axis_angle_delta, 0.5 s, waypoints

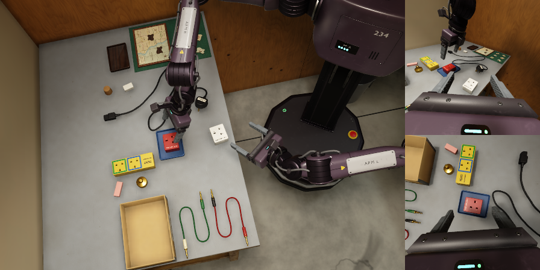R 484 -487 933, 30 -24 -92, -64 -77 0, 90. L 433 -236 984, -28 -92 -28, -96 29 0, 85. Camera 893 -76 2147, -32 -23 -92, -42 91 -8

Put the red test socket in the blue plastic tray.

done
